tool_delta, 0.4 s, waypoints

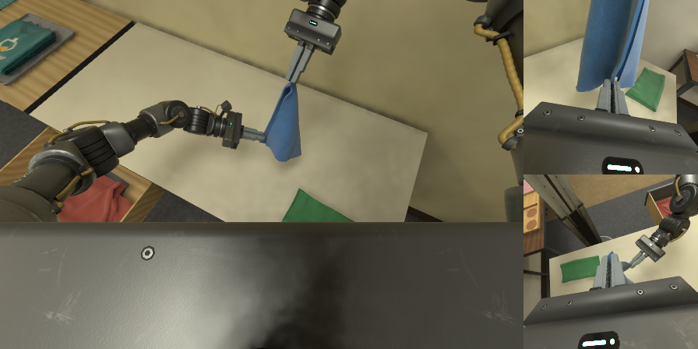R 73 386 422, -40 68 -61, -84 -1 54, 5. L -3 629 419, 95 32 -5, -5 1 -100, 4. Base. Head 0 66. Camera 996, 0 91 41, 100 0 0

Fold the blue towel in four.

R493500489490495505503 L508488475504493503502 B500500500 E501500
